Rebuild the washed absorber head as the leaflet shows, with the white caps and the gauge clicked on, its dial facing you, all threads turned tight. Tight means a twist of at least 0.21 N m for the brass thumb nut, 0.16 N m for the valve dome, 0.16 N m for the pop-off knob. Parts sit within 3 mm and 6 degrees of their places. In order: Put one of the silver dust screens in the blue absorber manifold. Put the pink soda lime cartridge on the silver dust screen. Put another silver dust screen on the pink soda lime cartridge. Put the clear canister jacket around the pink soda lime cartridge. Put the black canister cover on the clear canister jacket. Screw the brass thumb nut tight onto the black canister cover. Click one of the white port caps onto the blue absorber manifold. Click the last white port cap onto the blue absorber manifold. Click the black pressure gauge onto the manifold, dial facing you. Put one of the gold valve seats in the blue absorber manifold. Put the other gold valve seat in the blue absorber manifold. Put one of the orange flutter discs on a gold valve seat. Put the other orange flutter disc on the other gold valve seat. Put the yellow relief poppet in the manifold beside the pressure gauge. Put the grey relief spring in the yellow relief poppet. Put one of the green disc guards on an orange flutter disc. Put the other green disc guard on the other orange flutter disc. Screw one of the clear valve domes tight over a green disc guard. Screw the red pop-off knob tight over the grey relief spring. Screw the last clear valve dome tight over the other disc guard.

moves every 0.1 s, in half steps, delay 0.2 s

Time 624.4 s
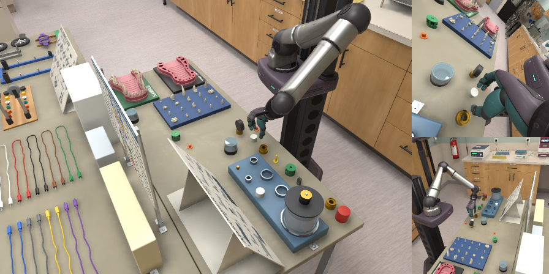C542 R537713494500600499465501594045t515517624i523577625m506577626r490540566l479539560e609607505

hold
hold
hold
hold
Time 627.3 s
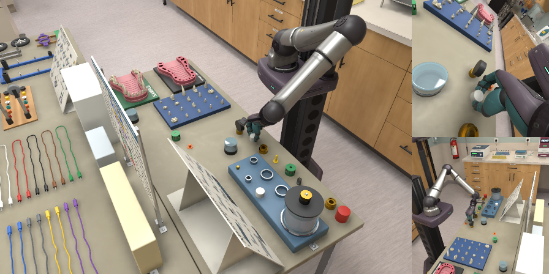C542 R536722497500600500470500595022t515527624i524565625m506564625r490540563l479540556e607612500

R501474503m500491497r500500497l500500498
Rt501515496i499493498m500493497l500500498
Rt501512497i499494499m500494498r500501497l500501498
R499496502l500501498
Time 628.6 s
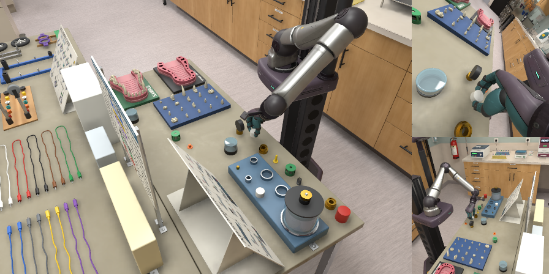C542 R536713494500600500465500594023t516527624i524565626m506563625r490543556l478542551e608607505

R477470379500460500500
R477480373500458500500
R476484370500456500500t501514497i498492498m500493498
R476486370500456500500t501516496i498491497m500492497
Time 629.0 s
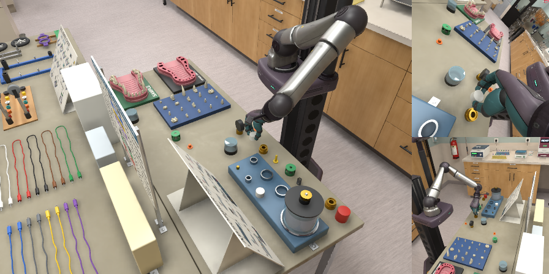C542 R532707477500600500447500585023t516527624i524565626m506563625r490543556l478542551e607609503

R476488370499456502500t501517495i498490497m500491497
R476488368497456501500
R477492373497458501500i499491497
R478496380498462499500
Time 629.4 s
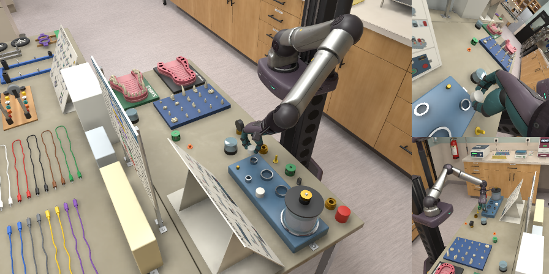C542 R528704453500600501426499567022t516527624i523564625m506563626r490543556l478542551e602614497

R483508401498470499500
R487520430498478499500
R494524461498486499500
R496518483
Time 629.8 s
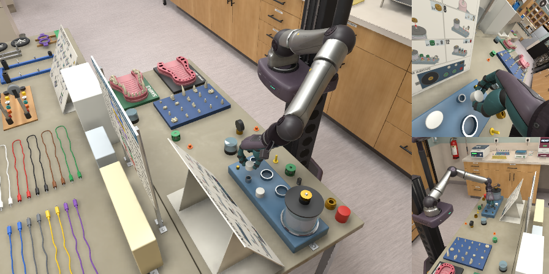C542 R525705435500600501415500552022t516527624i524564625m506563626r490543556l478542551e596620492

hold
hold
hold
hold
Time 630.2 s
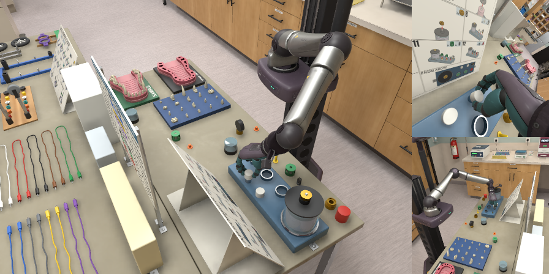C542 R524707433500600500413500550022t516527624i524564625m506563626r490543556l478542551e595622491

R501500503
hold
R501504503
R501506503
R501508503
R500508504
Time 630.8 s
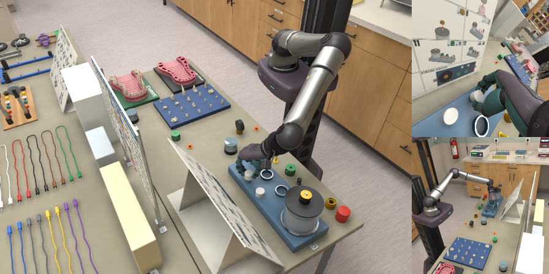C542 R524708433500600500413500549022t516527624i524564625m506563626r490543556l478542551e595623491

R500508504
R500508504
R501508503
hold
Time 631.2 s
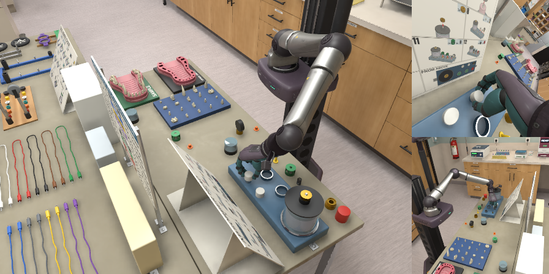C542 R524709433500600500413500549022t516526624i524564625m506562625r490543556l478542551e595623490

hold
R500500504
R500494504
R500490504
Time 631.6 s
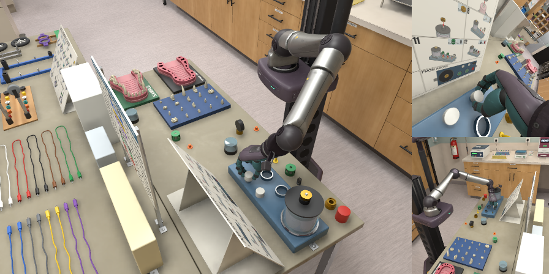C542 R524709433500600500413500549022t516526624i524564625m506562625r490543556l478542551e595623490

R501488503
R501488503
hold
hold
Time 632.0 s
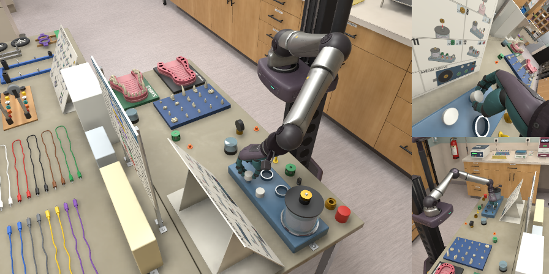C542 R524708433500600500413500550022t516526624i524564625m506563625r490543556l478542551e595622491

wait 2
R501500503
R500502504
R500504504
R500506504
R501506503
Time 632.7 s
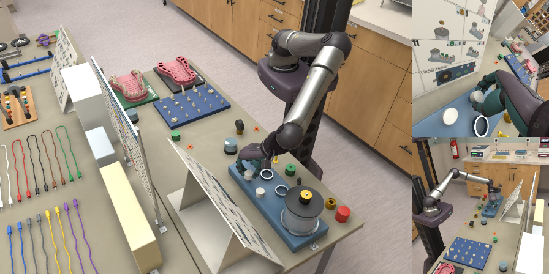C542 R524708433500600500413500550022t516526624i524564625m506563625r490543556l478542551e595622491

R499506502
R499504502
R497502501
hold
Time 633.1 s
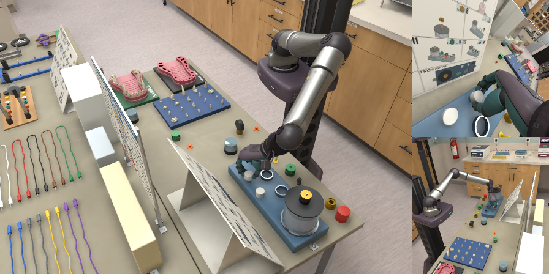C542 R524709433500600500413500549022t516526624i524564625m506563625r490543556l478542551e595623490

R500498500
R502498501
R504498501
hold
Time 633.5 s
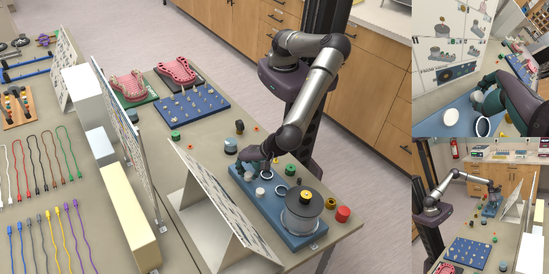C542 R524710433500600500413500550022t515526624i524564625m506563625r490543556l478542551e595623490

R505498504
hold
R502498505
R500498504
R498498506
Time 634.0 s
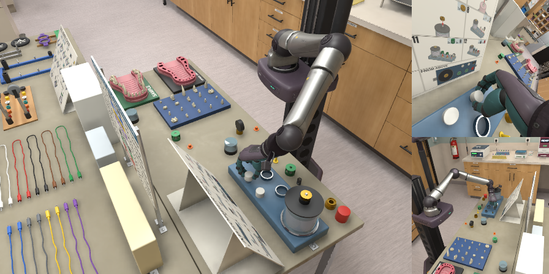C542 R525710433500600500413500550022t515526624i524564625m506563626r490543556l478542551e595623490

R497498503
hold
hold
R502500501
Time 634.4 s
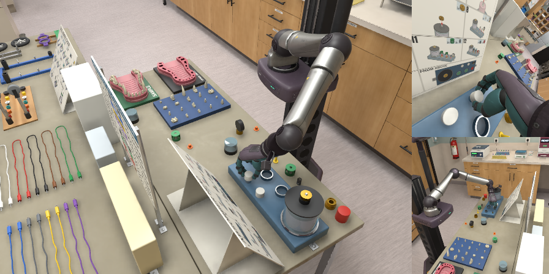C542 R524709434500600500413500549022t515526624i524564625m506563626r490543556l478542551e595623491

R502502501
R502504501
Rt502518495
R501502503
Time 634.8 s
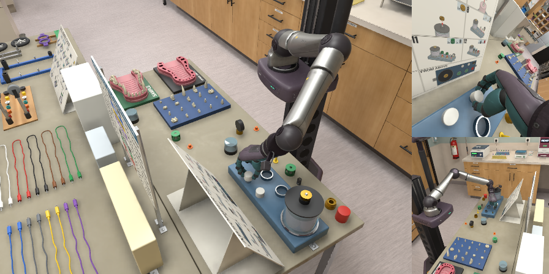C542 R524710433500600500413500549022t515526624i524564625m506563626r490543556l478542551e595623490

hold
hold
R501500503
R501504503
R501506503
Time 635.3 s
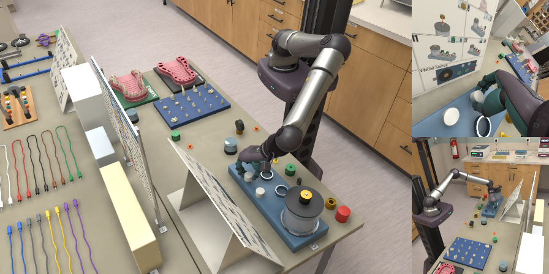C542 R524710433500600500413500550022t516526624i524564625m506563626r490543556l478542551e595623490

R501506503
R499506502
R499506502
R499506502
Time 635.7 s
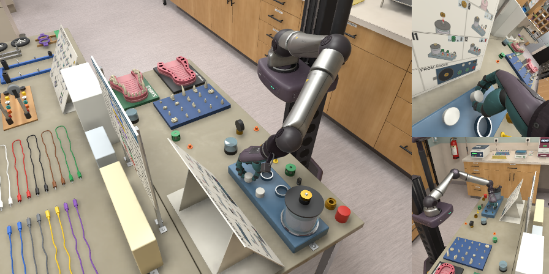C542 R524712433500600500413500549022t516526624i524564625m506563626r490543556l478542551e595624490

R501506503
hold
hold
hold
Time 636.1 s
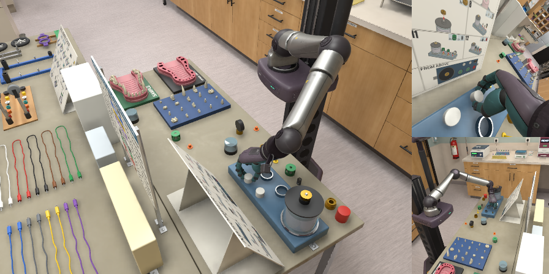C542 R524713433500600500413500549022t516526624i524564625m506563626r490543556l478542551e595625490

hold
R500496500t501509498i499496499m500496498
R501492498499500502500t500501500i500499500m500499500
R501486498t500498500i500502500m500502500
R502480501t500496500i500504500m500504500
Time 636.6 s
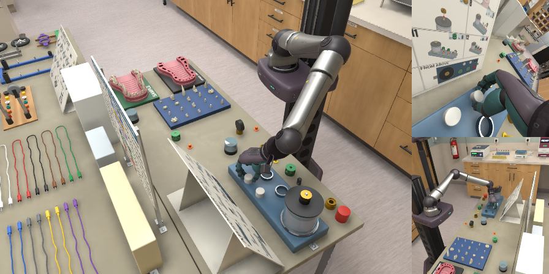C542 R524713433500600500413500550024t516525624i524565625m506563626r490543556l478542551e595625490

R502472501t500493500i500508500m500511500r500499502l500499501
R501468503i500507500m500511499r500496504l500500503
R506470500t499498500m500506499r500499505l500499503
R515478495m500501500r500499503l501498506
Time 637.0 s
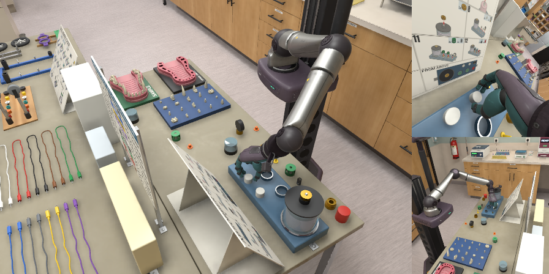C542 R524708433500600500413500549040t516518624i524573625m506575625r490541559l478541553e595623490

R523488490r500501504
R530496484t500501500m500499500
R529502486r500500503l500500502
R526508489
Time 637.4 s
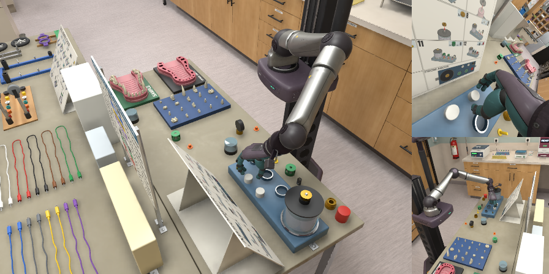C542 R528707431500600500413500549040t515519624i524574625m506574625r490541563l479539558e596622491

R515514495r500500502
R507518498r500499501e505520493
R501526503r500499501
R499530502
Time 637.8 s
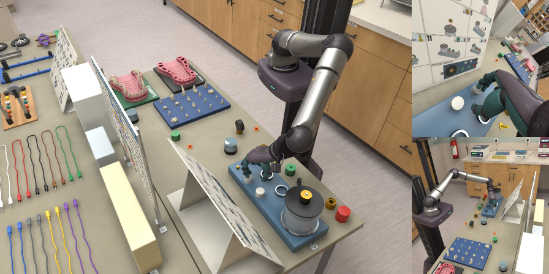C542 R530709430500600500413500549039t515520624i524574625m506574625r490541565l478539559e597624490

R501534503
R503538503
R503538503i500502501m500502502
R504534501i500503502m500503503
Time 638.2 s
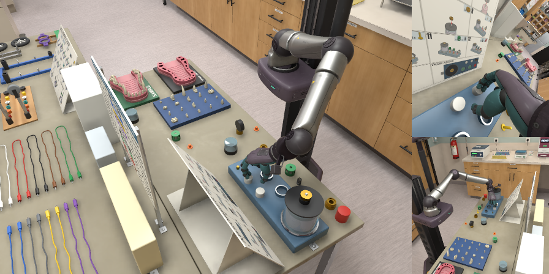C542 R530710430497600500413498550037t515520624i524572624m506572624r490540566l478539559e597626490

R506518502m500504503
R506502502i501504502m501505503
R503490503i501505502m501505503
R500482504m501504502
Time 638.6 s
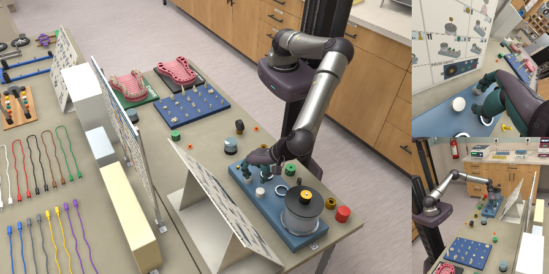C542 R530710430497600500413497549038t515520624i523573625m506573625r490540566l478539559e598627490

R487480510
R476480516i500499499m500501500
R468490522i500498499m499498499
R466500521
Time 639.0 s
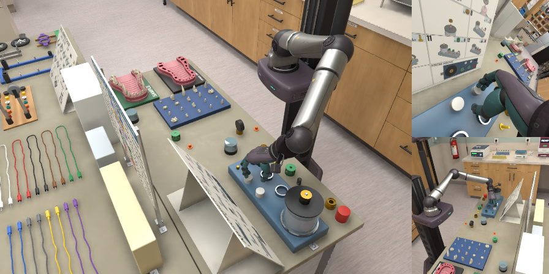C542 R528707431499600500413499550041t515520624i524575626m507576627r490540566l478539559e597624491

R474512518
R485522511
R496528505
R503530503
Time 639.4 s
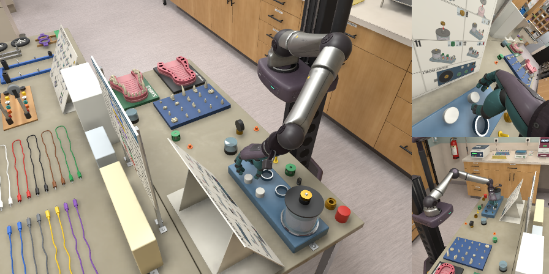C542 R524708433500600500413500549040t515520624i524574626m506574626r490540566l478539559e595623491

R504522501
R504514501
hold
hold
